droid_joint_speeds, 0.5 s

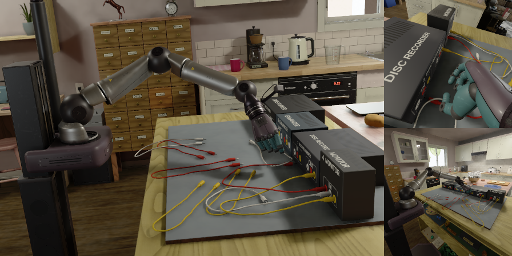R joints -21 67 -56 66 16 40 94, 738 -177 69, 42 -4 -91, -8 -100 0, 11, tips 17 29 106, 17 65 107, 6 43 74, -10 40 66, -21 39 59. Torso joints 707. Base. Camera 425 -1458 547, 2 96 -28, 100 -5 -8

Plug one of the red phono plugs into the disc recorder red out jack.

[0.00, 0.00, 0.00, 0.00, 0.00, 0.00, 0.00, 0.89, 0.000, 0.000, 0.000, 0.000, 0.000, 0.000, 0.000, 0.000, 0.000, 0.000, 0.000, 0.000, 0.000, 0.000, 0.000, 0.000, 0.003, 0.078, 0.002]
